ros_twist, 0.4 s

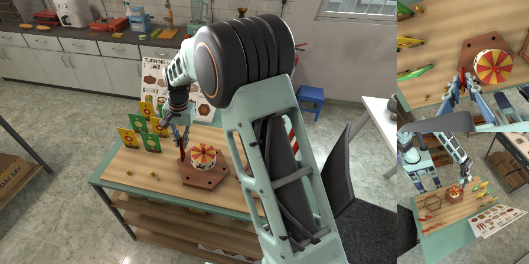R 471 343 156, 1 2 -100, 0 -100 -2, 17. Base. Camera -1 155 720, 68 17 -71, 25 -97 0

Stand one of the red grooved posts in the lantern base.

twist: {linear: {x: 0.001, y: 0.000, z: -0.025}, angular: {x: 0.00, y: 0.00, z: 0.00}}
gripper: {position: 0.009}
cmd_vel: {linear: {x: 0.000, y: 0.000}, angular: {z: 0.000}}
